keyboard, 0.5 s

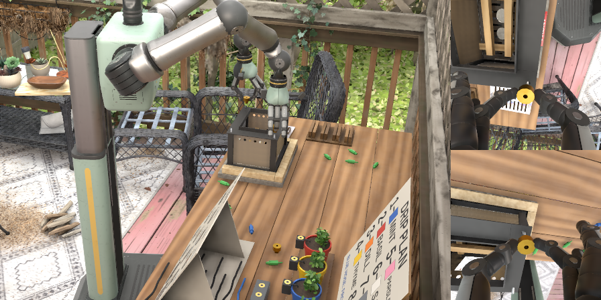R 193 890 1854, 0 100 -9, -2 -9 -100, 19, tips 0 -19 144, 23 79 145, 0 17 146, -23 78 145. L 97 891 2108, 8 100 -3, -96 9 28, 19, tips 0 19 144, 23 -88 141, 0 -17 147, -23 -78 145. Base. Camera 1113, 1 47 88, 100 -2 0

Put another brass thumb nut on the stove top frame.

R> a1 f10 s1 x15 L> d2 f10 w2 x15
